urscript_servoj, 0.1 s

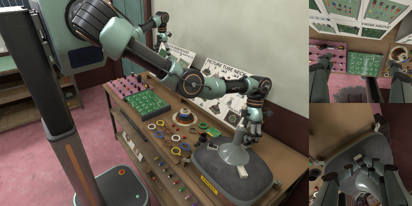R joints 42 24 39 1 -93 102, 525 -525 187, -24 -22 -94, -45 -84 31, 7, tips 0 -13 145, 12 15 146, -12 6 146. L joints 53 0 55 0 -108 90, 657 237 339, 0 0 -100, 0 -100 0, 126, tips 0 75 145, 12 -74 147, -12 -74 147. Torso joints 828. Base. Camera -100 -751 760, 46 69 -56, 81 -58 -4
servoj([0.7243, 0.4132, 0.6761, 0.0194, -1.6153, 1.7720]) # right
rq_move(241) # right
set_thumb([0.000, -0.013, 0.145]) # right
set_index([0.012, 0.015, 0.146]) # right
set_middle([-0.012, 0.006, 0.146]) # right
servoj([0.9220, -0.0006, 0.9602, -0.0017, -1.8806, 1.5706]) # left
rq_move(0) # left
set_thumb([0.000, 0.075, 0.145]) # left
set_index([0.012, -0.074, 0.147]) # left
set_middle([-0.012, -0.074, 0.147]) # left
set_torso([0.828])
set_base([0.000, 0.000, 0.0000])

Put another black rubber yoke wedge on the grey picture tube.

servoj([0.6900, 0.4402, 0.7243, 0.1045, -1.6098, 1.7610]) # right
rq_move(248) # right
set_thumb([0.000, -0.011, 0.145]) # right
set_index([0.012, 0.011, 0.145]) # right
servoj([0.9223, -0.0014, 0.9595, -0.0025, -1.8806, 1.5710]) # left
set_base([0.000, 0.000, -0.0005])
